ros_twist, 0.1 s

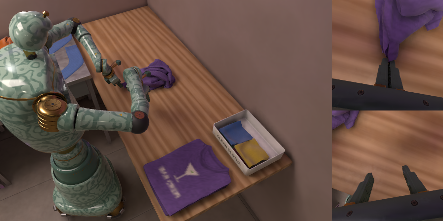R 465 -54 936, 18 12 -98, 57 -82 1, 60. L 416 199 842, 38 3 -93, 9 -100 0, 2. Base. Camera 174 -992 1984, 27 59 -77, 89 -45 -3

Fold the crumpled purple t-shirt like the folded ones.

right_twist: {linear: {x: 0.023, y: 0.062, z: -0.033}, angular: {x: 0.10, y: -0.11, z: 0.14}}
right_gripper: {position: 0.060}
left_twist: {linear: {x: 0.003, y: 0.003, z: 0.002}, angular: {x: -0.17, y: -0.02, z: -0.17}}
left_gripper: {position: 0.000}
cmd_vel: {linear: {x: 0.000, y: 0.000}, angular: {z: 0.00}}
